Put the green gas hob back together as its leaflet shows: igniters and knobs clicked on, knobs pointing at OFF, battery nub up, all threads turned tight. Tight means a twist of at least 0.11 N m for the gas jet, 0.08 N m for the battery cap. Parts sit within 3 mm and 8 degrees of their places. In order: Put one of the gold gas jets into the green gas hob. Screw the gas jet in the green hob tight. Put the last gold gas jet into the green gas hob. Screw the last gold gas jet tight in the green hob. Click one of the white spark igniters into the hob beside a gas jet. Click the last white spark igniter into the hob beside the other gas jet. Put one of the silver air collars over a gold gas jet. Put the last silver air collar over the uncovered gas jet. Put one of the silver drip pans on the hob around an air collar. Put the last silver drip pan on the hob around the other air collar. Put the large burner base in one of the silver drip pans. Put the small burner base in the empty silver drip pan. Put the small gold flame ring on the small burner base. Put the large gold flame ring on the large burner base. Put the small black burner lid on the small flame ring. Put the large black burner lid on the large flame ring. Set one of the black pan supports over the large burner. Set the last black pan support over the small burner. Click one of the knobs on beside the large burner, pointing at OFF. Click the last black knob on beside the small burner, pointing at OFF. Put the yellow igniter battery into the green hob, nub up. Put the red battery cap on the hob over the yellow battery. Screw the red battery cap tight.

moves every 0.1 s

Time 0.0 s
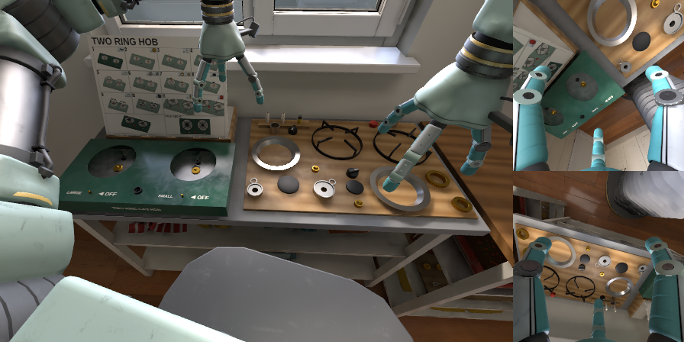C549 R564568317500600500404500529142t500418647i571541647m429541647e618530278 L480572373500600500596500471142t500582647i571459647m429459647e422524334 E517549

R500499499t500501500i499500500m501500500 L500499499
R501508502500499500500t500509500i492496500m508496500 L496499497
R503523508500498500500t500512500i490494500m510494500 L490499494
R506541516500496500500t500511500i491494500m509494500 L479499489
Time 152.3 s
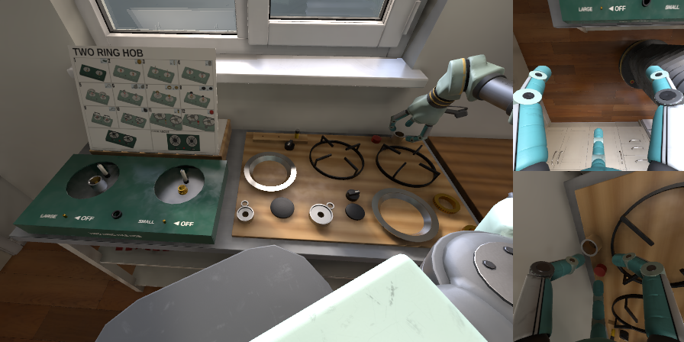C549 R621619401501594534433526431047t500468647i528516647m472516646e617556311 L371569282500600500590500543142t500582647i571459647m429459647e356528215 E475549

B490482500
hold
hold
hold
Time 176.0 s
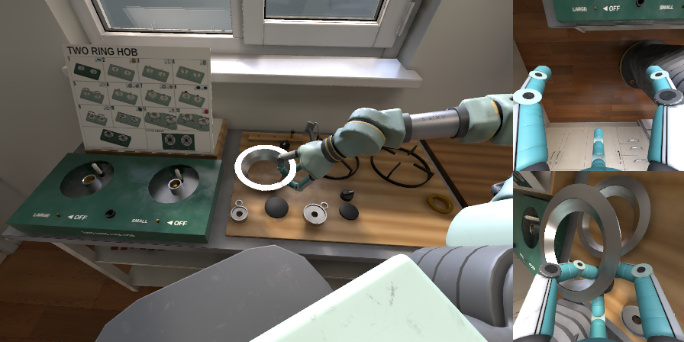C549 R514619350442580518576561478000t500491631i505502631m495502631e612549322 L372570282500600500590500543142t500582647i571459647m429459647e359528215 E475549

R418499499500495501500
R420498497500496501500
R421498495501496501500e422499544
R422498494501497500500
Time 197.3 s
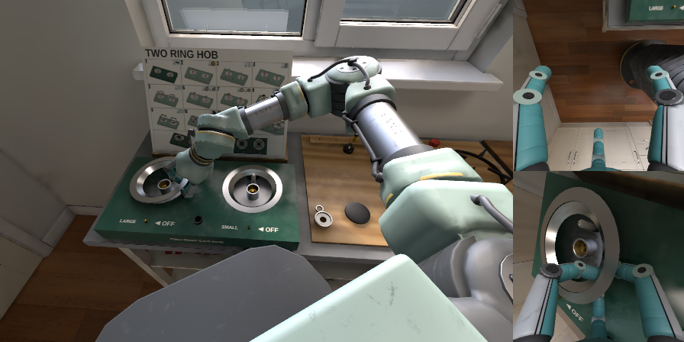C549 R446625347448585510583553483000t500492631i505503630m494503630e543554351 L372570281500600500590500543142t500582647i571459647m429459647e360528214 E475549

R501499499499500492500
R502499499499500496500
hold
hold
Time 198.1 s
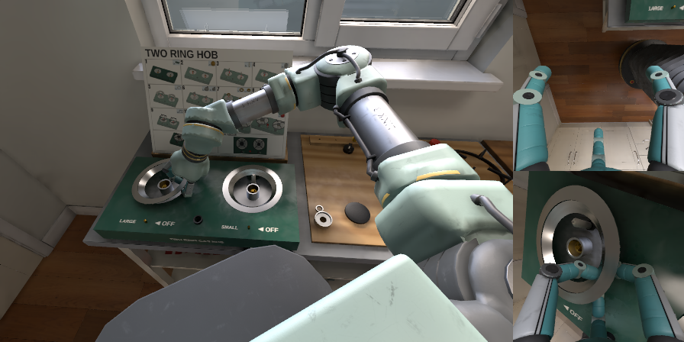C549 R446626348459591508589542482000t500491631i505503630m494503630e537550350 L372570281500600500590500543142t500582647i571459647m429459647e360528214 E475549

R500500499497500483500t500498500i502501500m498501500
R502499499497500482500t500498500i503501500m497501500
R503498498497500483500t500497499i503501499m497501499
R504498498497500486500t500488501i513507501m488507501
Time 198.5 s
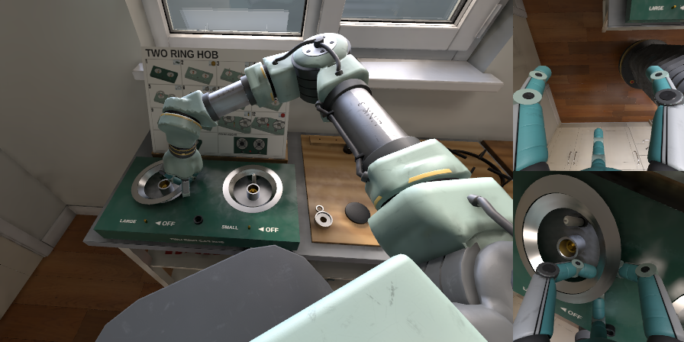C549 R447626347479598504596522481005t500488631i508505631m491505631e526545348 L372570281500600500590500543142t500582647i571459647m429459647e360528214 E475549

R505498499498500489500t500477501i522512501m479512501
R505499499499500493500t500483501i517510502m483510501
R505498499499500496500t500492500i509505501m491505501
R505499498t500500501
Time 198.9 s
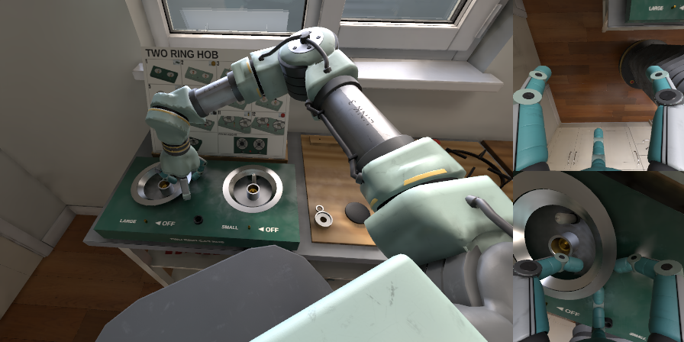C549 R448626347489599502597511481047t500468632i527516632m473516632e521543347 L373570281500600500590500543142t500582647i571459647m429459647e360528214 E475549

R505498498500500499500t500501500
R505498499t500501500m501500500
R505497499
R504494499
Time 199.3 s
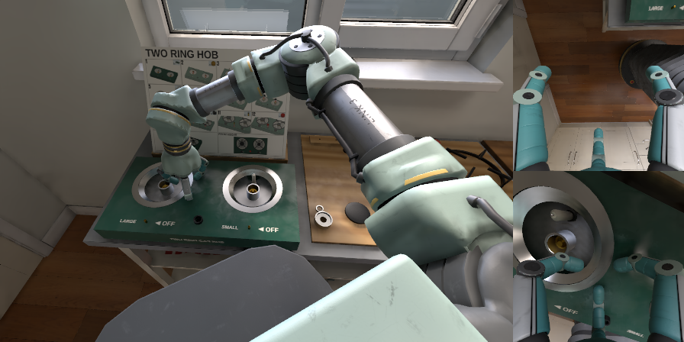C549 R450626347490599502598510481046t500469633i527516632m473516633e522542347 L373570281500600500590500543142t500582647i571459647m429459647e360528214 E475549

R502489499
R501482499
R501478499
R501482499
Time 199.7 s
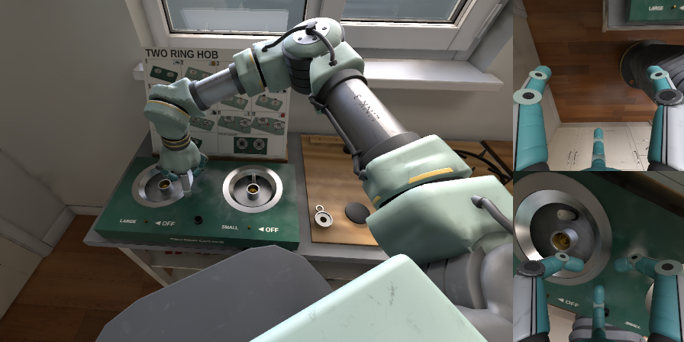C549 R450621347490599502598510481046t500469633i527516632m473516633e523539347 L373570281500600500590500543142t500582647i571459647m429459647e360528214 E475549

hold
hold
hold
R502499500
Rt500490505i509505506m491505506
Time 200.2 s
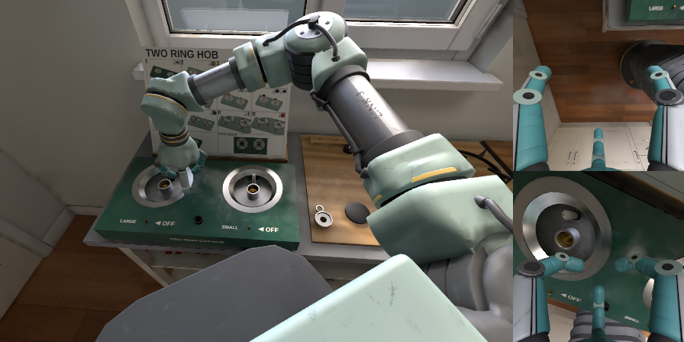C549 R450619347490599502598510480046t500469633i527516632m473516633e523538347 L373570281500600500590500543142t500582647i571459647m429459647e360528214 E475549

Rt500464510i531518512m469518512
Rt500441502i554531503m446531503
Rt500439490i556532490m444532490
Ri536521486m464521486
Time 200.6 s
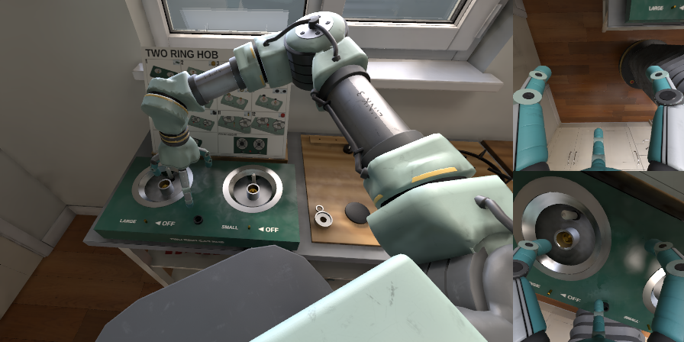C549 R450619347490599502598510481142t500411638i577545640m423545641e523538347 L373570281500600500590500543142t500582647i571459647m429459647e360528214 E475549

Rt500480489i518510488m482510488
hold
hold
R514491499t500504504i496497503m504497503
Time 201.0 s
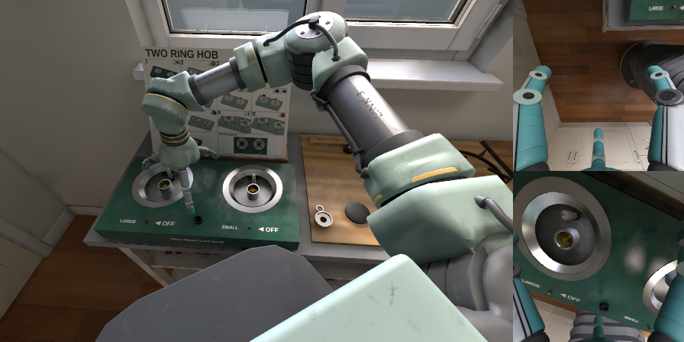C549 R450619347490599502598510481142t500391627i594554630m406555629e523538347 L373570281500600500590500543142t500582647i571459647m429459647e360528214 E475549

R529484499500499500500t500512510i489494509m511493509
R552483499500498500500i489494508m511494508
R568488498500497499500t500514510i490495507m510495507e559485504
R578494498500495498500t500512508i493496505m508496506e567487501
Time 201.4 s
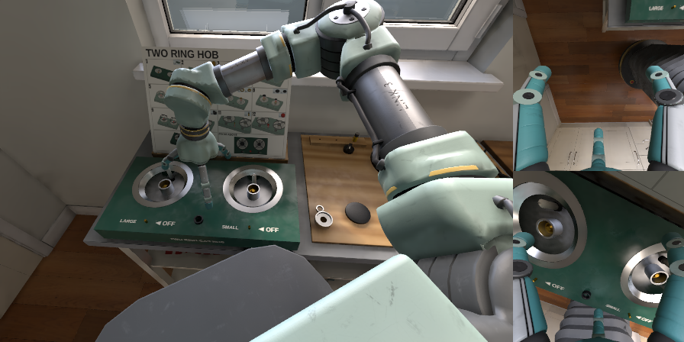C549 R465614347490600502598510483142t500404638i583548638m417548638e538533348 L373570281500600500590500543142t500582647i571459647m429459647e360528214 E475549

R580496498500494498500t500511507i489493508m511493508
R580499497500493498500t500509506i489494507m511494507
R580499496500492498500t500508504i489494505m511493505
R580499494500492497500t500508502i490494502m510494502
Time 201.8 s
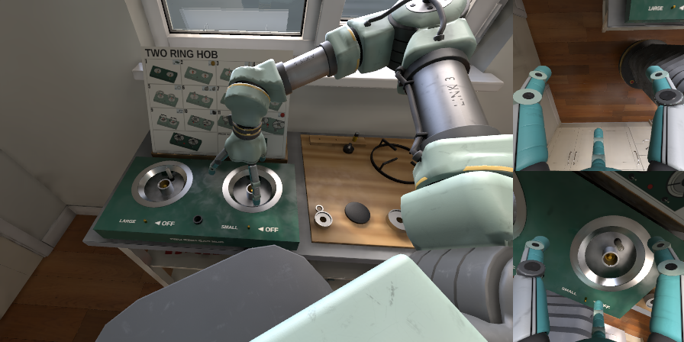C549 R493614346492600502599508491142t500417646i571541646m429541646e564530346 L372570281500600500590500543142t500582647i571459647m429459647e360528214 E475549

R580499493500491497500t500507500i489494500m511494500
R579499490500491497500t500505500i490494500m510494500e574509471
R579499489499491497500t500505500i490494500m510494500e576521465
R578499487499491497500t500509500i490494500m511494500e574531459
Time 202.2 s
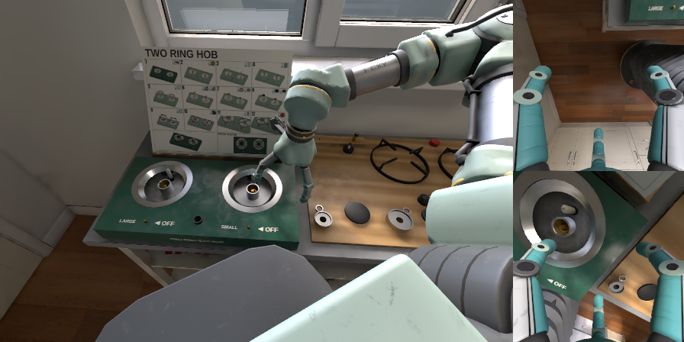C549 R521613343494600501600506502122t500426647i558533647m442533647e592533336 L372570281500600500590500543142t500582647i571459647m429459647e360528214 E475549

R578499486500491497500t500509499i490494500m510494500e574536450
R578500484500491497500t500509499i490494500m510494500e569538442
R578499482500492497500t500508500i490494500m510494500e562541435
R577499480500492497500t500509500i490494500m510495500
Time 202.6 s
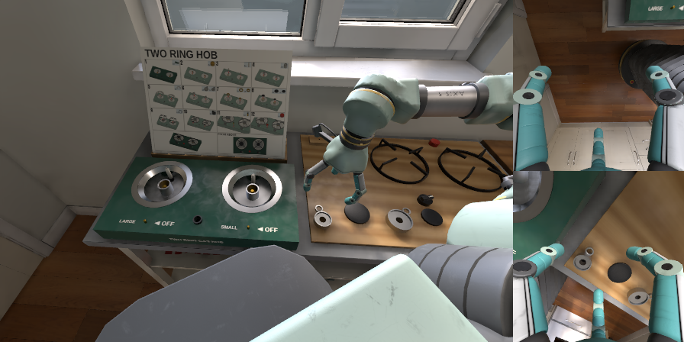C549 R549614338497600501599503513095t500438646i545526647m455526647e618548315 L372570282500600500590500543142t500582647i571459647m429459647e359528214 E475549

R577499479500493497500t500509500i496498500m504498500
R576503478499494497500t500510500i496498500m503498500
R574507478499495497500t500510500i498499500m502499500
R568515480499496498500t500504500i499499500m501499500
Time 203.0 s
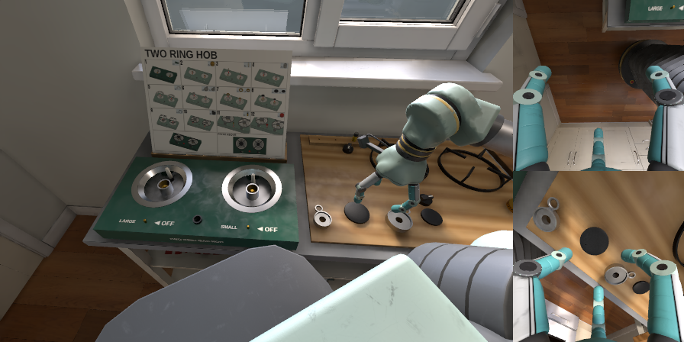C549 R576615330498600500598502521078t500450647i539523647m460523647e632565287 L372570282500600500590500543142t500582647i571459647m429459647e359528215 E475549

R558522483500497498500t500506499i488493498m512493498
R540527488t500503500i499500500m501500500
R524528493t500510499i491495498m509495498e501509478
R510520497t500501501i505503501m495503501
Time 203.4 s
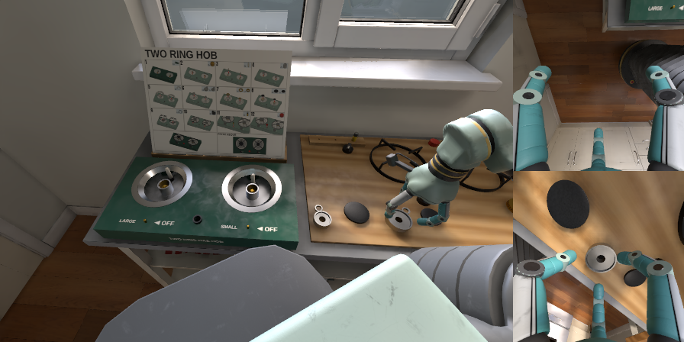C549 R592624326499600500597501524065t500457646i534520646m466520646e635569270 L372570282500600500590500543142t500582647i571459647m429459647e359528215 E475549

hold
hold
Rt500499500
hold
hold
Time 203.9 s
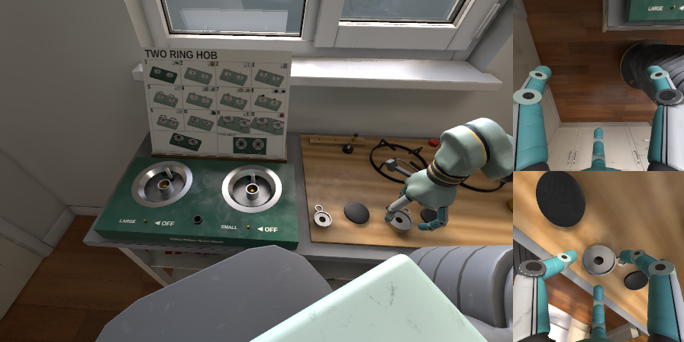C549 R593627326500600500597500524072t500456647i538522647m462522647e635571269 L372570282500600500590500543142t500582647i571459647m429459647e359528215 E475549

hold
hold
R499498499
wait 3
R501506500500499500500
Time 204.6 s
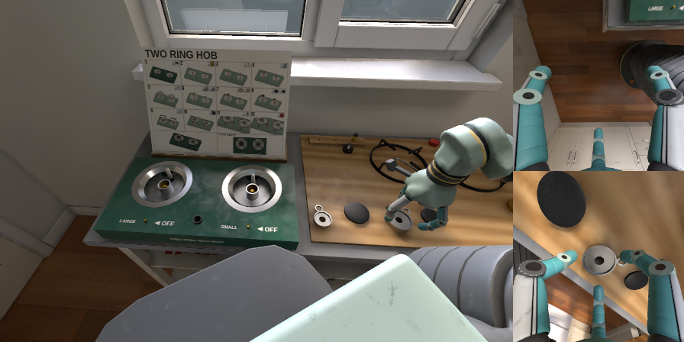C549 R593627326500600500597500524072t500456647i538522647m462522647e635571269 L372570282500600500590500543142t500582647i571459647m429459647e359528215 E475549

R501513500
R501519500
R500520500e499507501
R500514499e499507500
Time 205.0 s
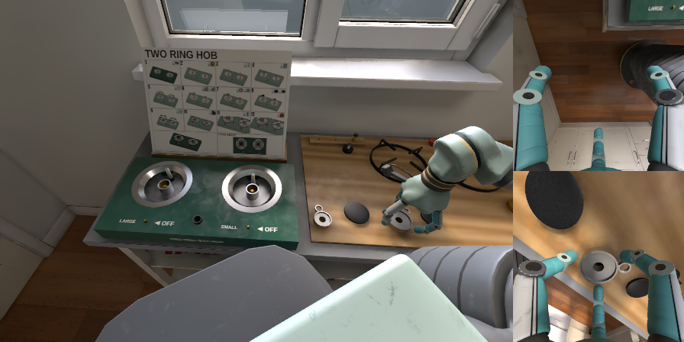C549 R593633326500600500597500525072t500456647i538522647m462522647e634572269 L372570282500600500590500543142t500582647i571459647m429459647e359528215 E475549

hold
hold
hold
Rt500505500i496498500m504498500
